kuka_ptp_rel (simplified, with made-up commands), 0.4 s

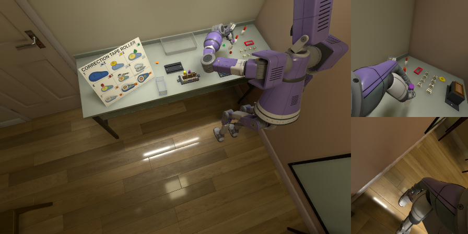R joints 11 20 -41 39 -131 24 -8, 76 -242 410, 48 19 -86, -87 -1 -49, 96, tips 15 -12 123, 21 106 124, 4 106 125, -13 107 122. L joints 79 44 -59 91 103 -57 5, 502 58 962, -40 -51 -76, -79 62 0, 4, tips 15 -34 125, 16 -61 126, 6 -44 69, -10 -41 61. Torso joints 447. Base. Camera -333 856 1917, 34 -16 -93, -31 -95 5

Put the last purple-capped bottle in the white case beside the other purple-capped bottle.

L: PTP_REL {A1 0.90, A2 0.28, A3 0.50, A4 0.83, A5 -0.01, A6 -0.85, A7 1.38}
L: GRIP(0.0)
